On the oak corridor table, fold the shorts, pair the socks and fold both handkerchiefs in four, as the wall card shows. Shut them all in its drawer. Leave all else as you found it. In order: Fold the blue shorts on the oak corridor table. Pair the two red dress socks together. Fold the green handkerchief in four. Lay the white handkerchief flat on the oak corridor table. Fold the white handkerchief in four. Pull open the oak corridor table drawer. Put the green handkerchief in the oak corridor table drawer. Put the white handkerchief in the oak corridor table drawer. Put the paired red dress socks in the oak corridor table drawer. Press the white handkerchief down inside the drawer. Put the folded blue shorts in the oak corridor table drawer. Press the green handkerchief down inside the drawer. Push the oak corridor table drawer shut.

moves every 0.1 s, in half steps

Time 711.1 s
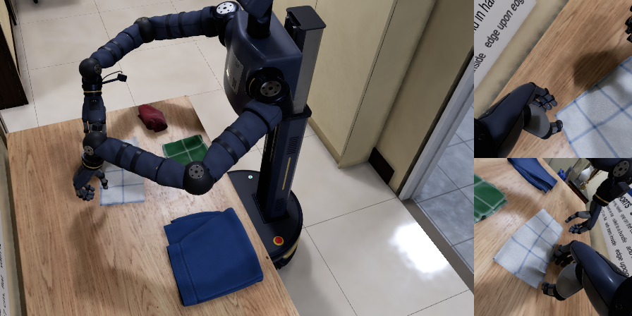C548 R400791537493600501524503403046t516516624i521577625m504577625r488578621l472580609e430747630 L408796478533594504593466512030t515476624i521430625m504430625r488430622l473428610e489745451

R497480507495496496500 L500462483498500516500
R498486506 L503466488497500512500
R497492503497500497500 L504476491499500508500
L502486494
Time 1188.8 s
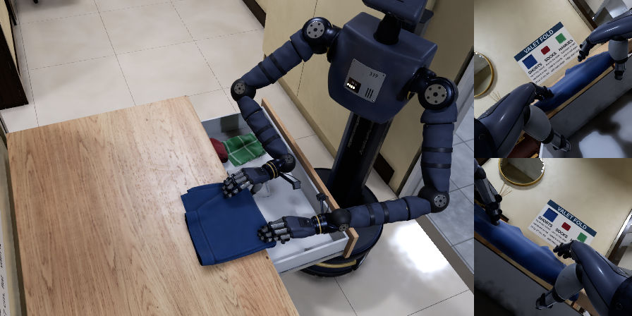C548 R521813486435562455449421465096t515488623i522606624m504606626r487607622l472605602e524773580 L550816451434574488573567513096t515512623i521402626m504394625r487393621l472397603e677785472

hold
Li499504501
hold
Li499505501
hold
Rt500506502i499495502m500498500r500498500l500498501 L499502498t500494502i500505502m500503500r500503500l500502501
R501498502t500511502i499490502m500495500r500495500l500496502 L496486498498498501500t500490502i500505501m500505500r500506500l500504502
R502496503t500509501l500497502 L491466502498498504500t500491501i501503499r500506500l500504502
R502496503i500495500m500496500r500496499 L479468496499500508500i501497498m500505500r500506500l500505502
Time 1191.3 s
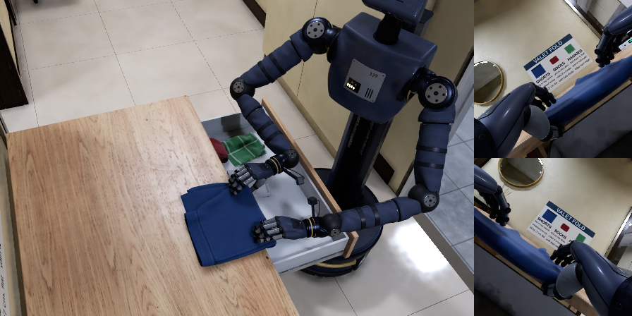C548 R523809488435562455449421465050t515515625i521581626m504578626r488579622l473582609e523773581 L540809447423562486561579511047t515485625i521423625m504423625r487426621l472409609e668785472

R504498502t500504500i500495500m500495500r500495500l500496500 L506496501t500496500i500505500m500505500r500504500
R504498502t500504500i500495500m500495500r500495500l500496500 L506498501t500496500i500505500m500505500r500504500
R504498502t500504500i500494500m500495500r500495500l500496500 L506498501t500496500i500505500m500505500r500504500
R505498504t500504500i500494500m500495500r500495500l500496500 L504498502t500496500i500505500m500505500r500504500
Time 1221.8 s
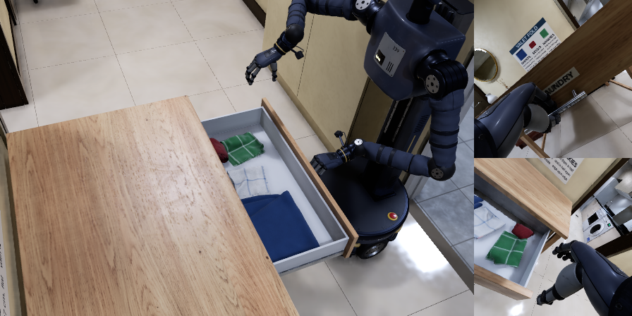C548 R545790618494600498406493467090t515494625i521599625m504599625r488600622l473598606e588751707 L595847546447582478576557531000t515463624i521448625m504449625r487446622l472448610e703799518

Li499514493m501509495l501503499
Lr501505498
Lt503469486
Ll501504499
Lm500508496
hold
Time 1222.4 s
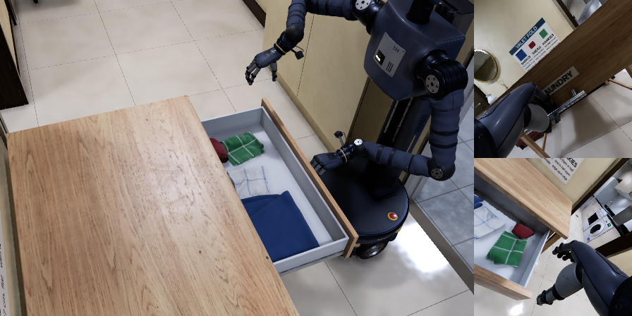C548 R545790618494600498406493467090t515494625i521599625m504599625r488600622l473598606e588751707 L595847546448582477576557530000t515462624i520448624m504450625r487446622l472448610e703800518

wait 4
L502496501
L502494501
hold
hold
L500494500
L498494499
L495494497
L489494495
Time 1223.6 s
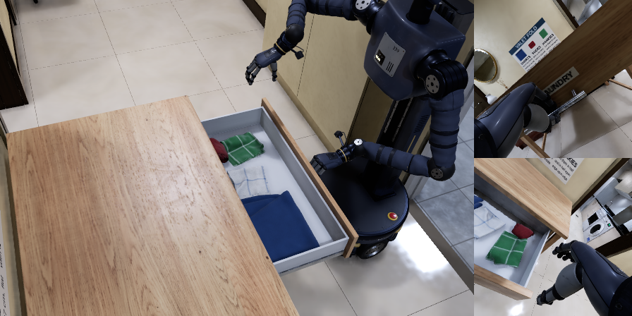C548 R545790618494600498406493467090t515494625i521599625m504599625r488600622l473598606e588751707 L595847546448582477576557530000t515463624i520449624m503451625r487447622l472448610e703800518

L482494491t503468485i499511495m501506497l502504498
L476494491
L470494488t503467484i500509496m501504498l502503499
L469494485
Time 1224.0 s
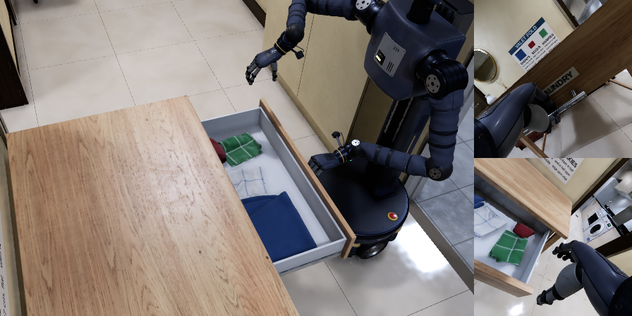C548 R545790618494600498406493467090t515494625i521599625m504599625r488600622l473598606e588751707 L592847544448582477576557530000t515464625i519451623m504452625r488448621l472449609e700800518

L468492484
L463492484r500502499e473502491
L459492483i499508496e469502492
L459492483m500503498
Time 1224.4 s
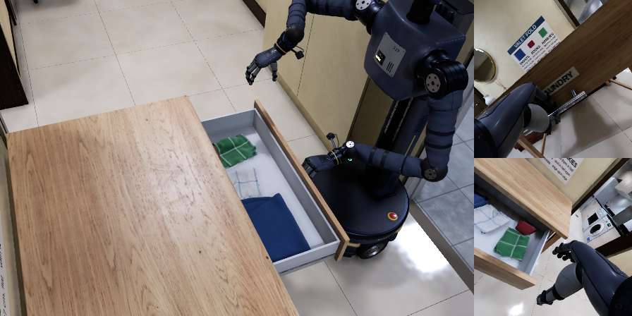C548 R545790618494600498406493467090t515494625i521599625m504599625r488600622l473598606e588751707 L586847542448582478576557530000t515464624i520451623m504453625r487448621l472449609e695801517

L459492483
L459492483l502504498
L458492482
L458492482
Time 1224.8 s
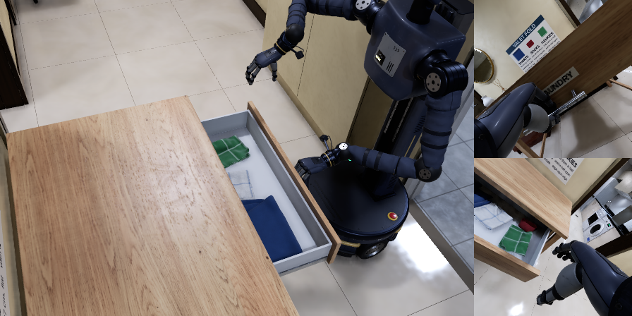C548 R545790618493600498406493467090t515494625i521599625m504599625r488600622l473598606e588751707 L578847539448582478576557530000t515464624i520451623m504453624r487448621l472449609e690801518

L459492483i501508497
L459492483
L459492483i500507497
L458492482
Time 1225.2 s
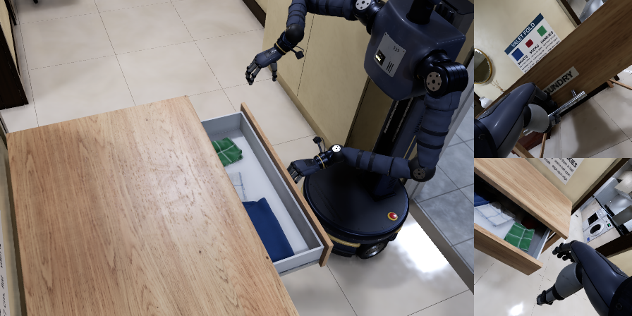C548 R545790618493600498406493467090t515494625i521599625m504599625r488600622l473598606e588751707 L571848536448582478576557530000t515464624i522451624m504453624r487448621l472449609e685801518

L458492482m500502499e467496495
L459492483e466496492
L459492483t504467484
L459492483
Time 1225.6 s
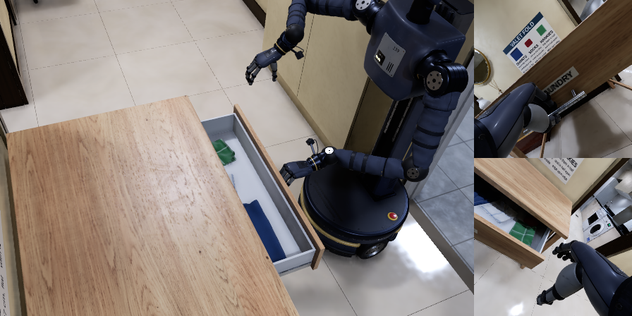C548 R545790618494600498406493467090t515494625i521599625m504599625r488600622l473598606e588751707 L564848533448582478576557530000t515463624i521451624m504452624r487448621l472449609e678801517

L459492483
L459492483
L459492483
L459492483
